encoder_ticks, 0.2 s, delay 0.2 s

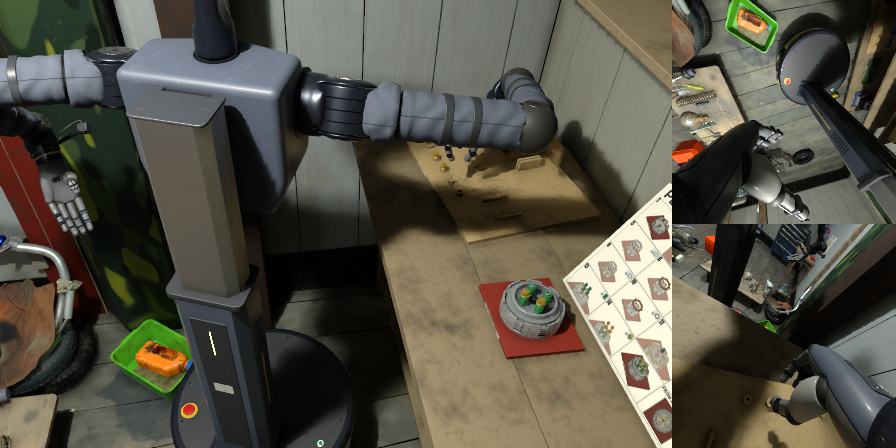R joints 61 79 -77 86 -57 81 78, 407 -431 920, -1 0 -100, -19 98 0, 11, tips 15 28 124, 15 66 125, 6 44 74, -10 41 66, -21 39 60. L joints 75 122 -126 118 105 -81 37, 11 376 912, -63 -77 -9, -1 -11 99, 96, tips 15 12 123, 21 -106 124, 4 -106 125, -13 -107 122, -28 -104 102. Torso joints 731. Base. Camera -802 -437 1798, 70 19 -69, 25 -97 -1
2747,2949,1176,3025,1402,2968,2932,11,15,28,124,15,66,125,6,44,74,-10,41,66,-21,39,60,2905,3441,613,3394,3248,1121,2469,96,15,12,123,21,-106,124,4,-106,125,-13,-107,122,-28,-104,102,731,0,0,2048

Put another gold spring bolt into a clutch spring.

2792,2830,1115,2930,1400,2876,3012,11,14,28,124,15,65,125,6,44,74,-10,41,65,-21,39,60,2904,3443,613,3395,3247,1122,2469,96,15,12,123,21,-106,124,4,-106,125,-13,-107,122,-28,-104,102,731,0,0,2048
